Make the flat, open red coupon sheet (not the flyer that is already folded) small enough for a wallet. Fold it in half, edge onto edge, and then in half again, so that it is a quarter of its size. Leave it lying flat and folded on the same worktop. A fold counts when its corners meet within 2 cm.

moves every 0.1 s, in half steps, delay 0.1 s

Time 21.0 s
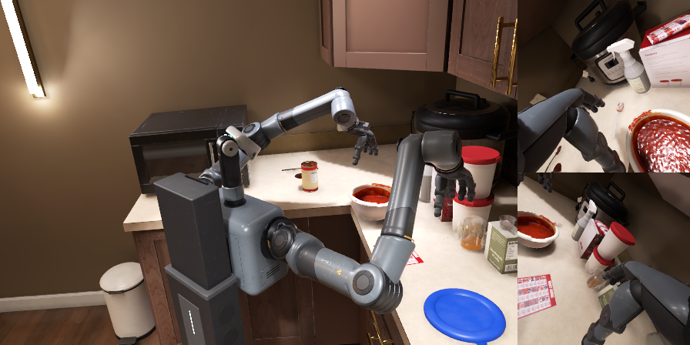C523 R615636489500600499570500571096t517487622i529606624m506607625r482607621e552650426 L585641596501600500429500430096t517513622i529394623m506393625r482393621e488619611

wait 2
L500498500
L500494500
Re497496497 L500492500e499492502
L500490500e499488502
L497488501e499486502
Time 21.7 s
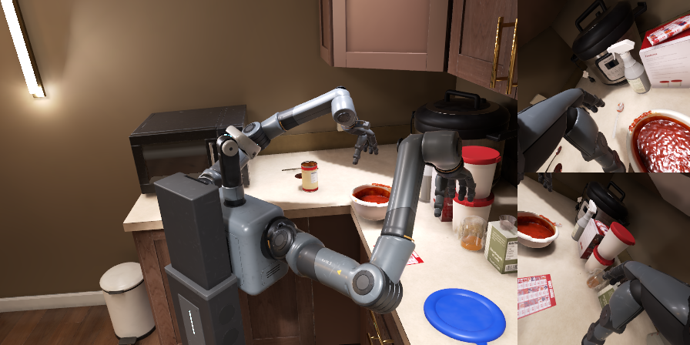C523 R615636489500600499570500571096t517487622i529606624m506607625r482607621e552650426 L585640596500600500429500430096t517513622i529394623m506393625r482393621e488618611

R498502499e493494495 L497486501e499486502
Re491492494 L500482500e500484500
Re491490494 L500482500e500482500
Re491490494 L500480500e500478500
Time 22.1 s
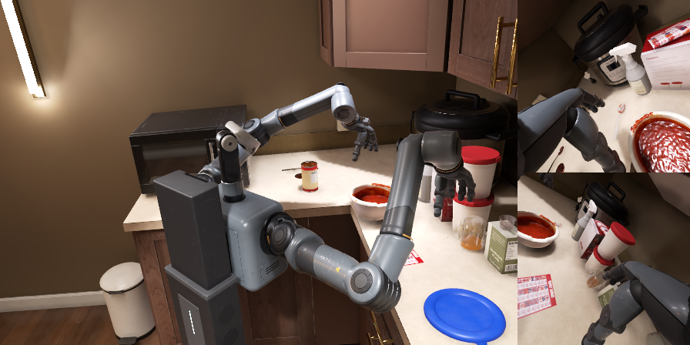C523 R614636489500600499570500571096t517487622i529606624m506607625r482607621e550648425 L585637596501600500429500430096t517513622i529394623m506393625r482393621e488615611

R500500500e490488494 L500476500e500476500
Re490486494 L500474500e500474500
Re488486493 L498472499e500472500
Re488484493 L498470499e500470500
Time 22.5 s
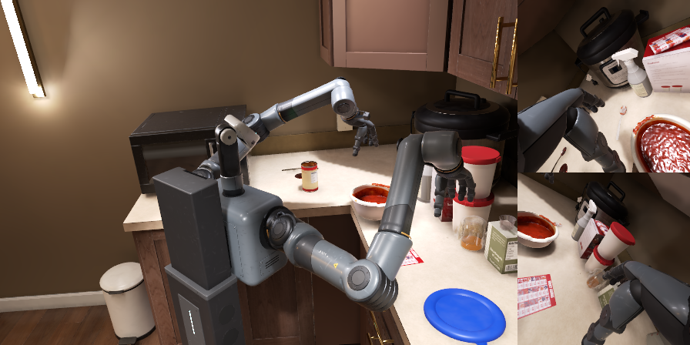C523 R615636489500600499570500571096t517487622i529606624m506607625r482607621e548645424 L585632596500600500429500430096t517513622i529394623m506393625r482393621e488609611

Re486482492 L500470500e500470500
Re486482492 L499468502e500468500
Re486482492 L499466502e500466500
Re486480492 L500462500e500464500
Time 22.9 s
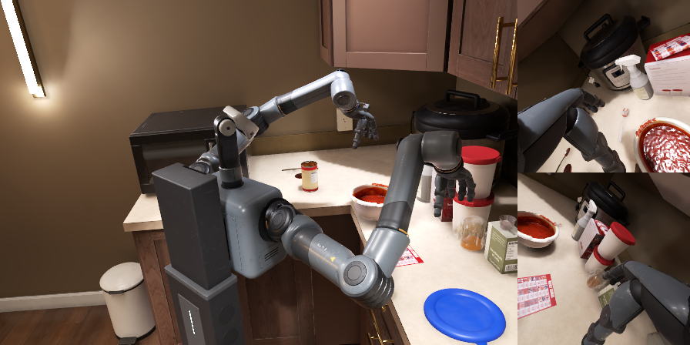C523 R615636489500600499570500571096t517487622i529606624m506607625r482607621e546642422 L585625596500600500429500430096t517513622i529394623m506393625r482393621e488603611

Re484478491 L500462500e500462500
Re484476491 L500462500e500462500
Re483476493 L500460500e500460500
Re483474493 L500458500e500458500
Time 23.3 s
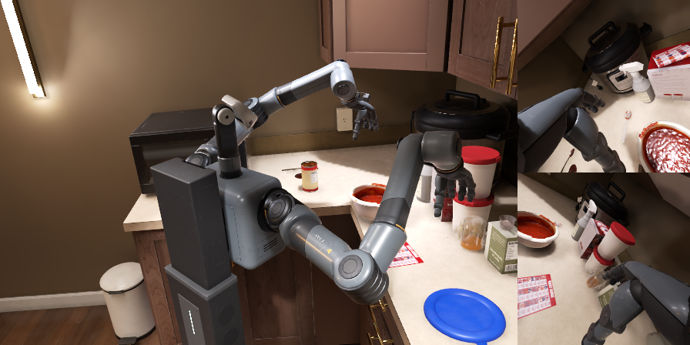C523 R615636489500600500570500571096t517487622i529606624m506607625r482607621e542637420 L585616596500600500429500430096t517513622i529394623m506393625r482393621e488594611

Re481472493 L498458499e500458500
Re483472493 L498456499e500460500
R498500499e483474493 L499454502e500458500
Re483470495 L500454500e501456498
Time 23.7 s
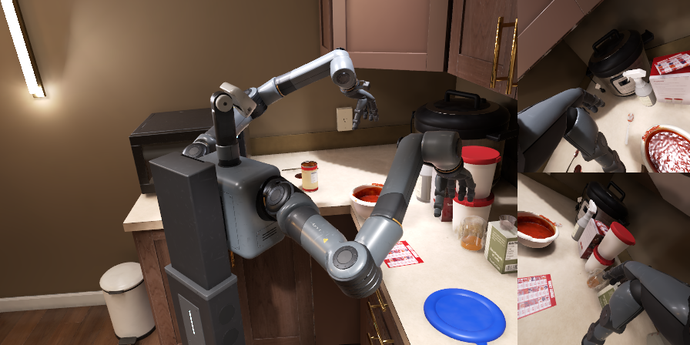C523 R615636489500600500570500571096t517487622i529606623m506607625r482607621e539631419 L585607596501600500429500430096t517513622i529394623m506393625r482393621e488585611

Re483468495 L500454500e501456498
Re484468496 L500454500e501456498
Re484468496 L500456500e500456500
Re484466496 L498456499e500456500
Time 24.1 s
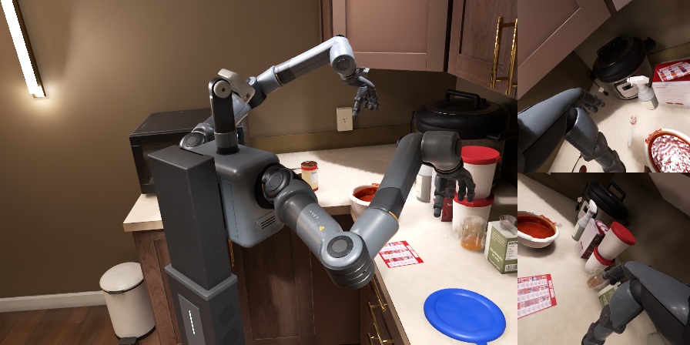C523 R615636489500600500570500571096t517487622i529606623m506607625r482607621e535624418 L585597596500600500429500430096t517513622i529394623m506393625r482393621e488575611

Re486466497 L498458499e500458500
Re486468497 L500458500e500458500
Re488464497 L500458500e500458500
Re488464497 L500458500e500458500
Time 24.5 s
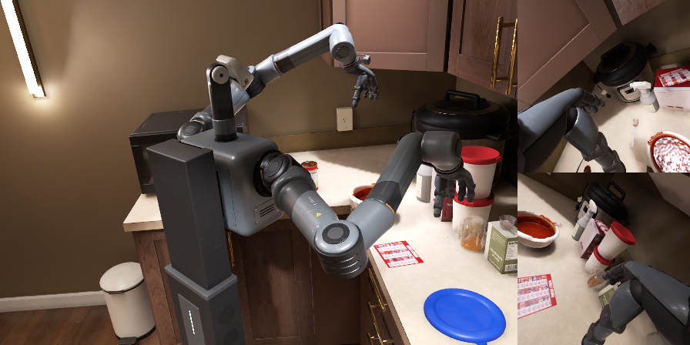C523 R615636489500600500570500571096t517487622i529606623m506607625r482607621e532616417 L585587596500600500429500430096t517513622i529394623m506393625r482393621e488566611

Re488464497 L500458500e500458500
Re490464498 L499456502e500458500
Re490464498 L499458502e500458500
Re490464498 L498460499e500458500
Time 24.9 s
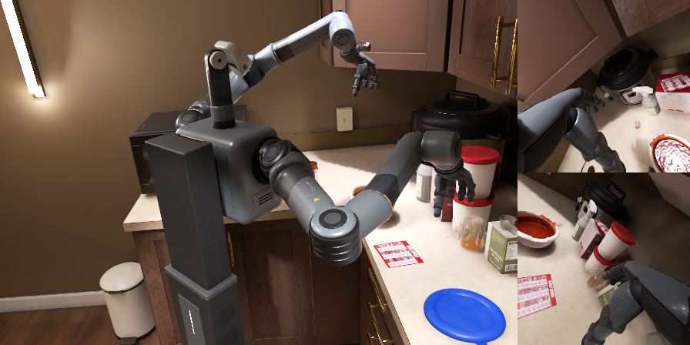C523 R615636489500600500570500571096t517487622i529606623m506607625r482607621e530608416 L585578596500600500429500430096t517513622i529394623m506393625r482393621e488557611

Re492464499 L498460499e500460500
Re494466500 L500460500e500462500
Re494464500 L500460500e500460500
Re494462500 L500460500e500458500
